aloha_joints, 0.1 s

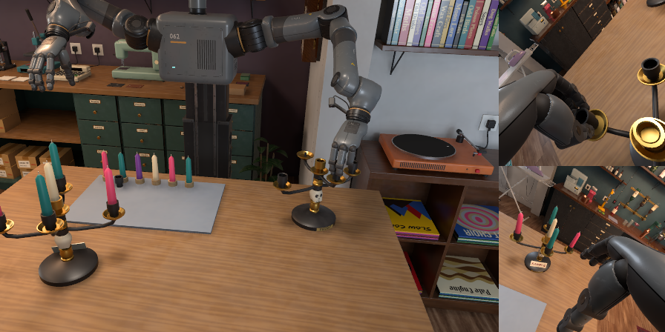R joints 47 119 -44 139 74 -41 66, 522 -299 1254, 15 13 -98, 99 -8 14, 96, tips 17 -13 122, 29 106 123, 6 107 125, -18 107 121. L joints 85 96 -106 87 133 -32 -36, 579 508 1081, 2 -2 -100, -93 36 -3, 19, tips 16 -28 123, 25 -64 125, 6 -62 125, -14 -43 57. Torso joints 794. Camera 1568 350 1557, -89 -8 -44, -11 99 3
[1.475, 1.671, -1.857, 1.516, 2.323, -0.564, -0.630, 0.20, 0.016, -0.028, 0.123, 0.025, -0.064, 0.125, 0.006, -0.062, 0.125, -0.014, -0.043, 0.057, 0.818, 2.069, -0.772, 2.422, 1.288, -0.717, 1.149, 1.00, 0.017, -0.013, 0.122, 0.029, 0.106, 0.123, 0.006, 0.107, 0.125, -0.018, 0.107, 0.121, 0.794]

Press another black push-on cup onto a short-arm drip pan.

[1.448, 1.656, -1.850, 1.501, 2.343, -0.548, -0.652, 0.04, 0.022, -0.066, 0.107, 0.023, -0.043, 0.117, 0.006, -0.042, 0.115, -0.013, -0.042, 0.057, 0.818, 2.065, -0.771, 2.421, 1.286, -0.720, 1.150, 1.00, 0.017, -0.013, 0.122, 0.029, 0.106, 0.124, 0.006, 0.107, 0.125, -0.018, 0.107, 0.121, 0.794]
